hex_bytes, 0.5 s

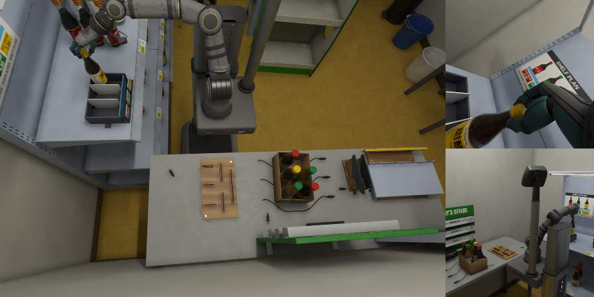R -444 753 638, -41 91 -4, -71 -35 -61, 24, tips 13 21 105, 18 57 106, 4 58 107. Base. Camera 1098, 9 93 35, 100 -9 0

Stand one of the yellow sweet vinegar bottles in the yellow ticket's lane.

82E7B38D07FB7FE80BE47800800800800800800800800800800800800
